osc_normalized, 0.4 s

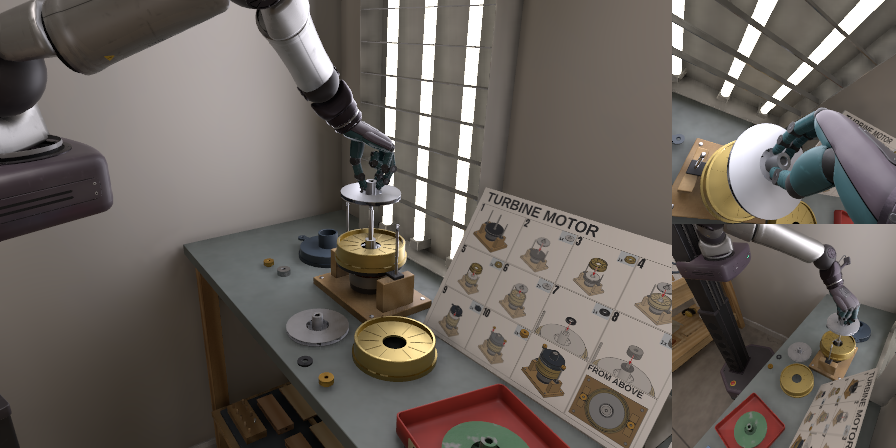R 646 -164 262, 0 1 -100, 84 -55 0, 14, tips 15 31 124, 24 60 125, 6 60 126, -10 43 56, -22 42 51. Base. Camera -192 -754 572, 72 59 -37, 63 -78 -1

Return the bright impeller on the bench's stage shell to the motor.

[0.000, -0.005, -0.166, -0.049, -0.005, 0.000, 1.00, 0.000, 0.000, 0.000, 0.000, 0.000, 0.000, 0.000, 0.000, 0.000, 0.000, 0.000, 0.000, 0.000, 0.000, 0.000, 0.000, 0.000, 0.000]
